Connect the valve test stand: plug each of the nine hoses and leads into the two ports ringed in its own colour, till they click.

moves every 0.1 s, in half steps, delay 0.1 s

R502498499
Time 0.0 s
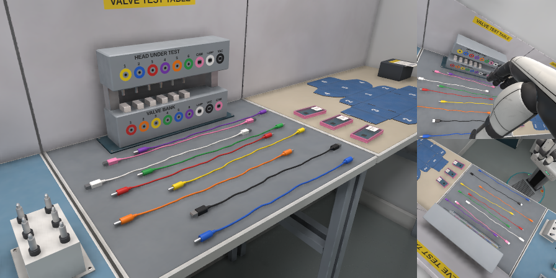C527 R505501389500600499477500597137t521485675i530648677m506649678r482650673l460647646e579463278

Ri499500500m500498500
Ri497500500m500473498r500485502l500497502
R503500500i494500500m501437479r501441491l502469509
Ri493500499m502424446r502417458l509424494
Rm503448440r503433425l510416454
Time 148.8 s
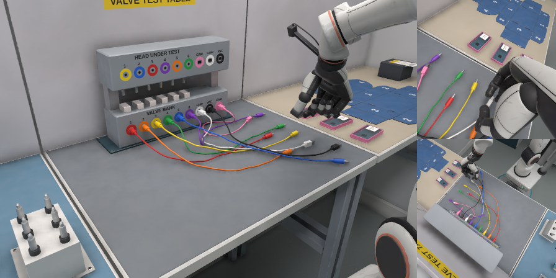C527 R565593466462592506573526563009t525545655i525589656m509561605r486557594l470555584e580503337

R490506488505564496500
R489508486508566494500
R487510487509566492500
R487512487508566491500
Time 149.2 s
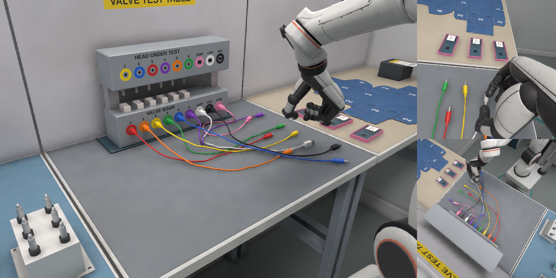C527 R563594465473592528595522522009t525545655i525589656m509561605r486557594l470555584e579503339

R490516488507566489500
R488518489507566486500
R488522489504566483500
R490524490503566482500
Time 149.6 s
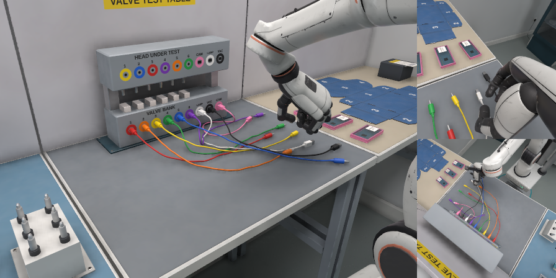C527 R562596463498591542595514474009t525545655i525589656m509561605r486557594l470555584e573504351

R494528492502566480500
R496530493500564482500
R500532497498552488500
R504530499498540494500
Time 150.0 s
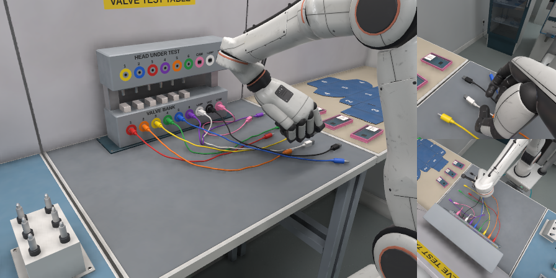C527 R562602460531587537573503431009t525545655i525589656m509561605r486557594l470555584e562512371

R506518501497522497500
R504508499499506498500
hold
R502500499
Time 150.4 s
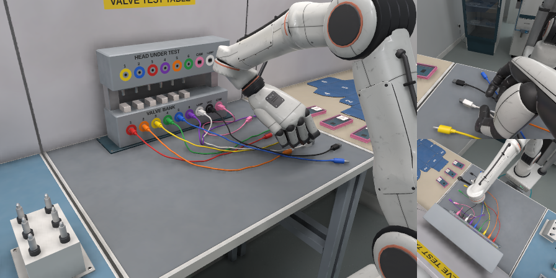C527 R563606460541587529558500419009t525545655i525589656m509561605r486557594l470555584e558517380

hold
hold
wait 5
R516506507500504500500
R530514517500508500500
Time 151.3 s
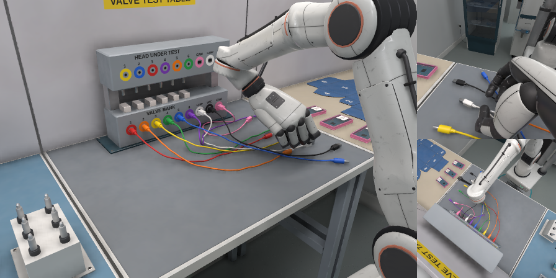C527 R563606460541587529558500419009t525545655i525589656m509561605r486557594l470555584e558517380

R538524523500512500500
R535528523501512502500t500503500i500498501
R526532515t500505500i500496501
R511528504502502499500i500495500
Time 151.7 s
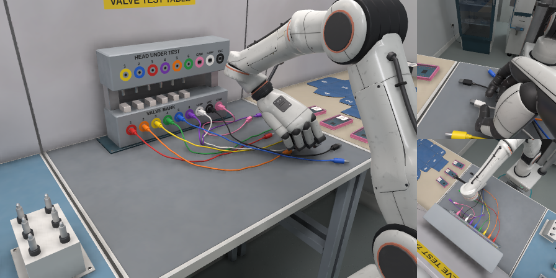C527 R571612465543587525551500414007t525547655i525588657m509561605r486557594l470555584e560520386

R502520499t499503500i500494500
R499512498t500502500i501494500
Rt500503500i501494500
R502504499500500500500t500499499i500498499
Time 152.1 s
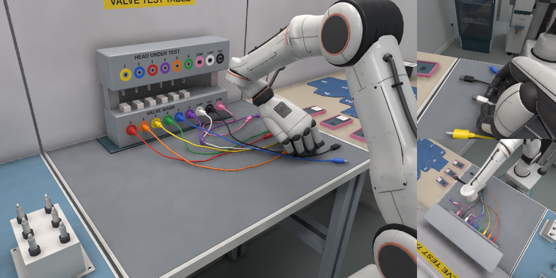C527 R571616466543587526551500414000t525551655i526582657m509561605r486557594l471555584e559522388

Rt500505497i501493496m500500498r500501498l500500499
Rt501511495i502488494m500500496r500500496l500500496
Rt502515493i503485492m500500495r500500496
Rm500500495r500500496l501501496
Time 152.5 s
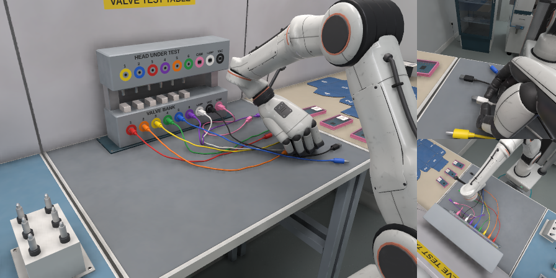C527 R571616466542587525551500414000t525551654i526579656m509561602r486557591l470556581e560522388

Rm500500495r500500496l501501496
Rm500500496r500500496
Rm500500496r499501496l500501497
Rm500500496r499501496l500501497
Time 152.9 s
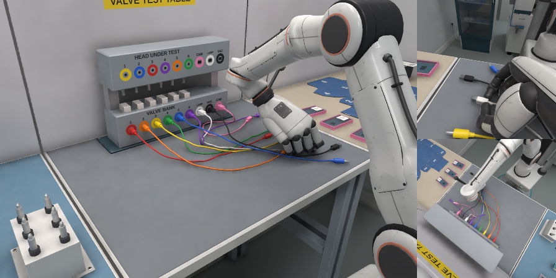C527 R571616466543587526551500414000t525551654i527579656m509562596r487557586l470557577e559522388

Rt502513494i502487493m500500496r500501496l500501497
R502496499t501512495i501489494m500501497r500501496l500501497
R502490499t501511496m500501497
R502482499t501508497i501492496m500502498r499502498l500501499
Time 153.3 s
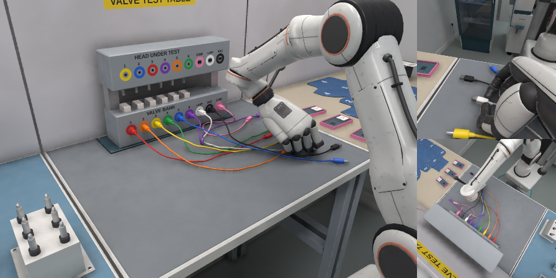C527 R571616466543587526551500414000t524551654i526579656m509562591r486558581l469558573e559522388

R502474499t501505499i501495498m500502498l500501499
R502464499t501504499i501496498r499502499
R498466504498504501500r500502499
R489488525495518504500
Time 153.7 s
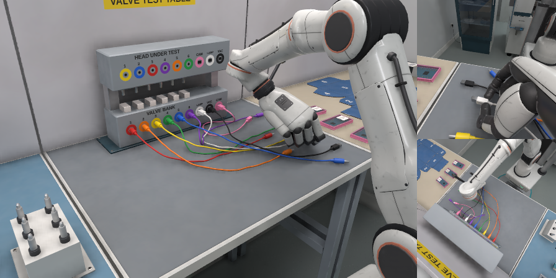C527 R571609466543587525551500414000t524551654i526579657m509564589r485560580l469560572e560520386

R483516542494528505500t500503499i500497499
R488534551500524500500t500501500i500499500r500499500
R493534545505516493500t500499500i500501500
R496522524t500498500
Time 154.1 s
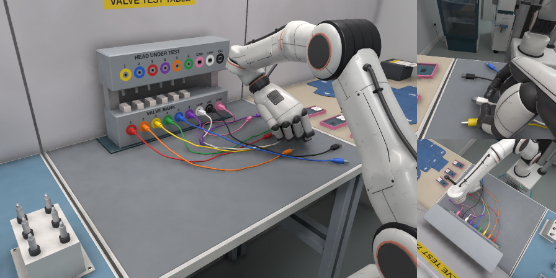C527 R568613474545588516536499407001t524550655i526580658m509564588r486560579l469560572e558531398

R501510507503500497500t500497500i500502499
Rt500495501i500502499
Rt499491502i499507499m500499504r500499502l500499502
R503506500t499489502i499507499m500498510r500498508l500499505
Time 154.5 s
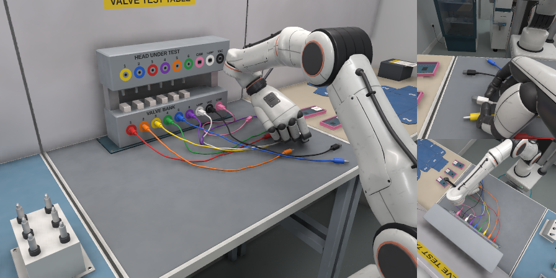C527 R568614476547587517534500406002t525551652i526584657m509564589r486560579l469559572e557534401

Rt499489503i499504500m500497511r500499507l501497508
Rt500490503m500499510r500499505l501499505
Rt500492504i500499500m500500507r500500503
Rm500500503r500500503l500500502
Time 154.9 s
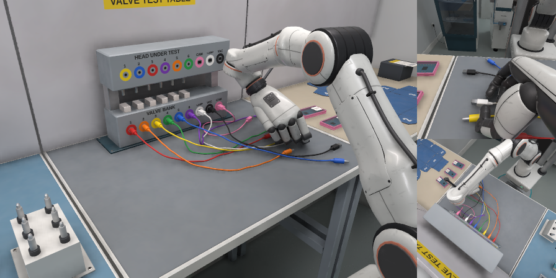C527 R567614476547587518535501406010t524544652i525589657m509561602r486558587l469557579e557534401

Rm500500502r500500503
Rt499494504r500500503l500500502
Rt499494504r500500503l501500502
Rt499494504m500501501r500500503l501500502
R506502501r500499502
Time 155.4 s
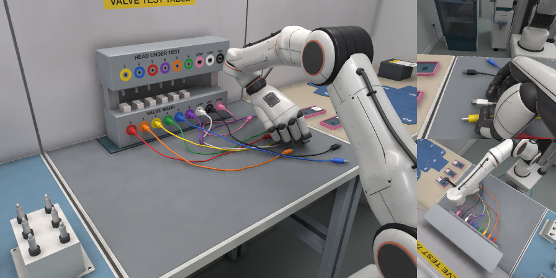C527 R567614476547587518535501406011t524543654i525589656m509561605r486558592l469557582e557534401

R506492501t499495504l500499501
R506478501l500499501
R505464496
R512462477501494502500t501505498l501499501
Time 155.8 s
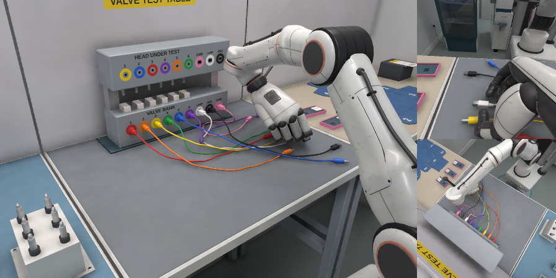C527 R568612477547587517535500406017t524538658i525589656m509562605r486557594l469556584e557534401

R521468459503488503500t501507497
R529478447503484503500
R537488441500482503500
R546492436498480501500
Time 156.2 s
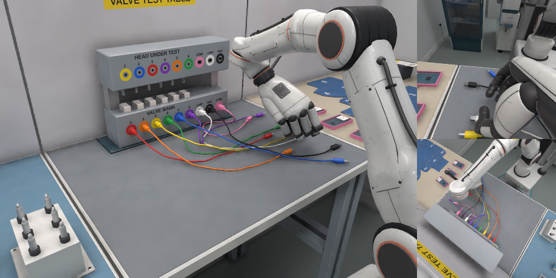C527 R572605470544587523542502409011t524544655i525589656m509562605r486557594l470555585e561523390

R551494440499480498500
R548502455497482497500
R540510473496488495500
R525510487496494495500
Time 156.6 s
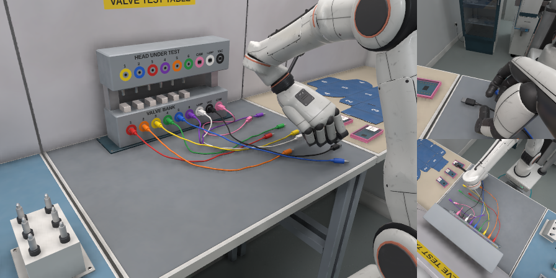C527 R582604458540587529556502417010t525544655i525589656m509562605r486557594l470555585e567512374

R510506497
hold
hold
hold
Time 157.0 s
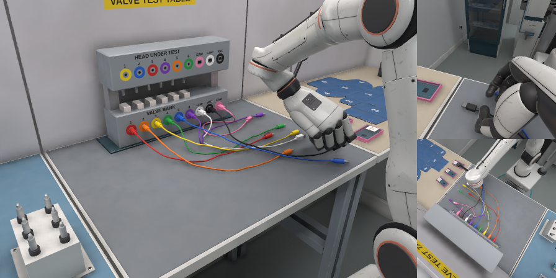C527 R585606457541587529559500419010t525544655i525589656m509562605r486557594l470555585e568511373

R511506507
R521516516
R526526522
R525530521i500497500
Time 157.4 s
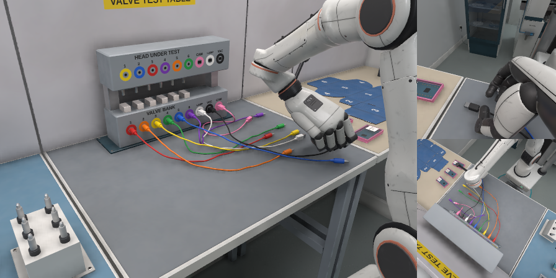C527 R588608459541587529558499419010t525544655i525589656m509562605r486557594l470555585e568512375

R517532512t500502500i501495500
R508528504t500503500
R502520499t500504500i501495500
R499512498t500504500i500495500
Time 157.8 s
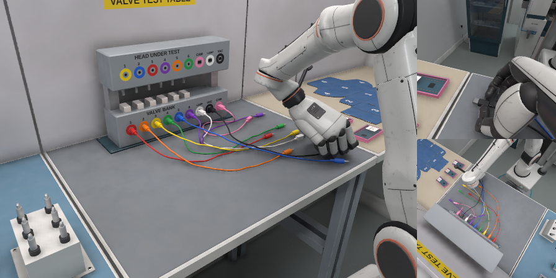C527 R591615462541587528558499419006t525546655i526585657m509562605r486557594l470555585e568515380

Ri500495500
Rt499500499i500498499
Rt500506497i502493496m500500497r500501497l500501497
Rt500512494i502488493m500499495r500500496l501500496
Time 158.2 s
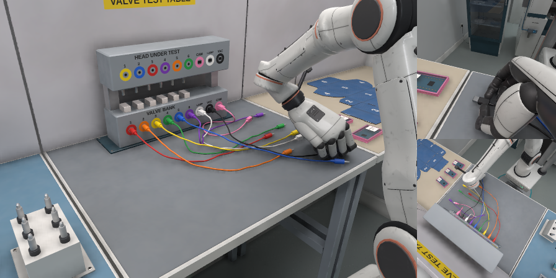C527 R591616462541587529558500419003t526548655i526582657m509562605r486557594l470555585e568515380

Rt500513495r500500496l501501496
R502498496500500500500t500512496i502489495m500500495r500500496l501501496
R502492496t500511497i502490496m500500495r500500496l501501496
R502484496t500510497i502491496m500500496r500500496l500501497
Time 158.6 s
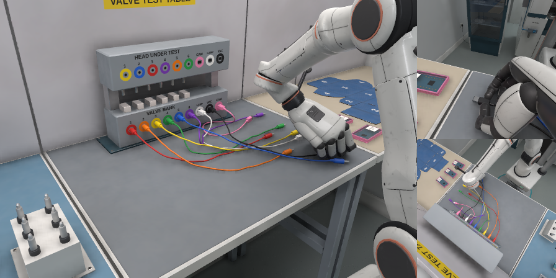C527 R591616462541587529558500419000t525549654i526580656m509561600r486557589l470556580e568515380

R502476499t500506498i501494497m500500496r499501496l500501497
R500466500t500503499i500496498m500500496r499501496l500501497
R498456501500498500500m500500496r500501496l500501497
R481446508500486500500m500501497r500501497l500501497
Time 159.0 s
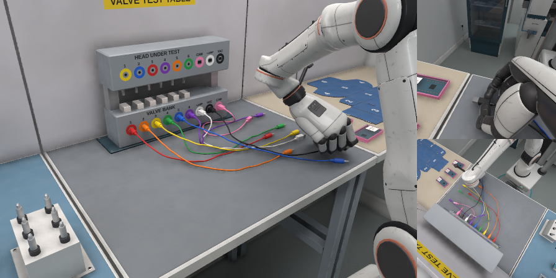C527 R591611462540587529558500419000t525549654i526581657m509562594r486557584l470558575e568514378

R460438517498470501500i501496498m500502498r500502498
R436432527498456501500m500502498l500501499
R420432535497448503500t501504498r499502499
R410434538497442500500t501505497i501495497r499502499
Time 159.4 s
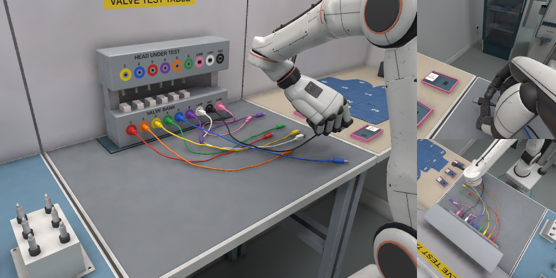C527 R582598466532588536574500433002t524549655i526581657m509563590r486559580l469559572e568510371

R410436538497440500500t501506497i501494497
R410438535498438501500t501507497i501493496
R408438537501438502500t501508497i501492496
R407438538501436502500
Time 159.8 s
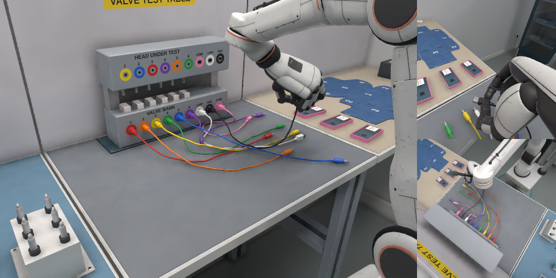C527 R561584475514589544596499472002t525549654i526580656m509564589r486561580l469559572e567508363

R408440539503436503500
R411440543504434505500
R408442545504434505500
R411450553505440503500
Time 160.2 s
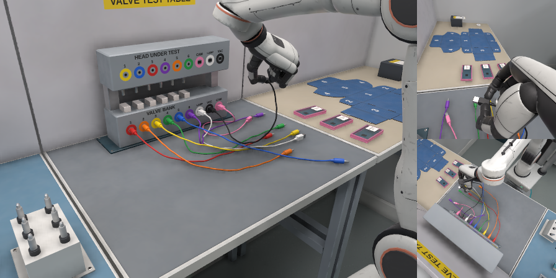C527 R539571484491589545598499521002t525549654i526580656m509564589r486561580l469560572e568506357

R416462559505446503500
R435478556504460505500
R457492546504474505500
R476500530
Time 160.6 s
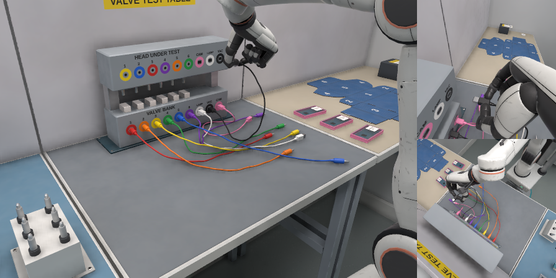C527 R520563496474588539583499556002t525549654i526580656m509564589r486561580l469560572e566507360

R488502517
R496500508t501506498i501493497m500500499r500501499
R501502504501500502500t501504499i501496498
Rt501503499i501497498
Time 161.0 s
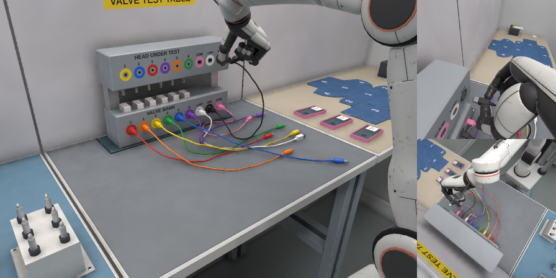C527 R516563501471588539580500560002t525549654i526580656m509564589r486561580l469560572e564508364

Rm500500501r499500500
Rt500503499r500500501
hold
R502498499
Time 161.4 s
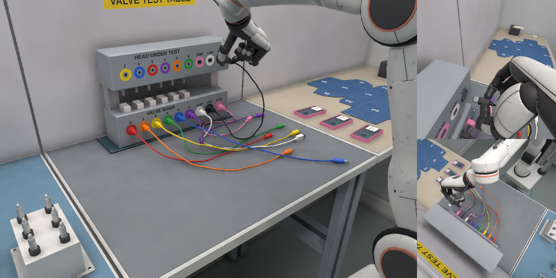C527 R516563501471587539580500560002t525549654i526581656m509564589r485561580l469560572e565508364

R497498505498504501500
R489498512497506503500
R486500517500506503500
R489498515t501504498i500496498
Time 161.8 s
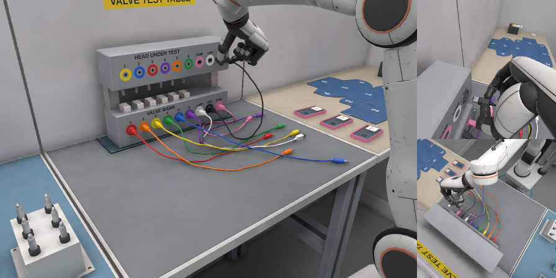C527 R515563503471588538581501558003t525549654i526581656m509564590r486561580l469559572e563510366

R493496511t501505498i501495498r500500499
R495496507500500500500t501503499i501497499
R497498505
R497498505r499500500
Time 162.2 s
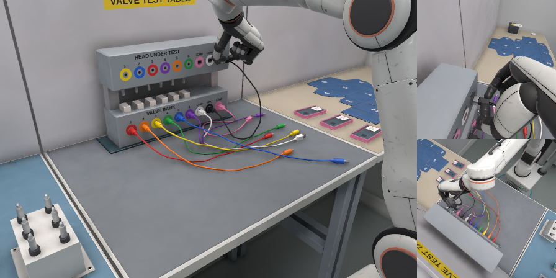C527 R513563506471587539582502557002t525549654i526581656m509564590r486561580l469559572e561511369

Rl501500501
hold
R500498500t501504498i500495498
Rt501505498
